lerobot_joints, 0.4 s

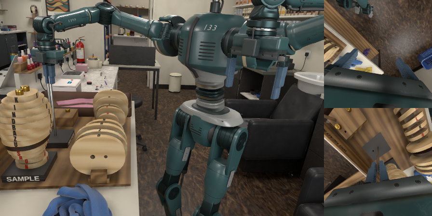R joints 114 48 -127 73 -69 77 166, 542 -375 1083, 0 0 -100, -54 84 0, 9. L joints 10 114 8 130 -61 88 -141, 292 336 1191, 0 0 -100, 0 100 0, 110. Torso joints 497. Base. Camera 825 606 1324, -64 -69 -34, -75 66 6
{"right_j1.pos": 113.7, "right_j2.pos": 47.9, "right_j3.pos": -126.8, "right_j4.pos": 73.4, "right_j5.pos": -69.2, "right_j6.pos": 77.2, "right_j7.pos": 165.6, "right_grip.pos": 9, "left_j1.pos": 9.6, "left_j2.pos": 113.7, "left_j3.pos": 7.7, "left_j4.pos": 130.2, "left_j5.pos": -60.8, "left_j6.pos": 87.9, "left_j7.pos": -140.7, "left_grip.pos": 100, "t1.pos": 497.0, "forward.pos": 0.0, "left.pos": 0.0, "turn_left.pos": 0.0}

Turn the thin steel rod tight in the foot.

{"right_j1.pos": 113.6, "right_j2.pos": 47.9, "right_j3.pos": -126.8, "right_j4.pos": 73.3, "right_j5.pos": -69.2, "right_j6.pos": 77.1, "right_j7.pos": 166.2, "right_grip.pos": 20, "left_j1.pos": 9.6, "left_j2.pos": 113.7, "left_j3.pos": 7.7, "left_j4.pos": 130.2, "left_j5.pos": -60.8, "left_j6.pos": 87.9, "left_j7.pos": -140.7, "left_grip.pos": 100, "t1.pos": 497.0, "forward.pos": -0.1, "left.pos": 0.0, "turn_left.pos": 0.0}
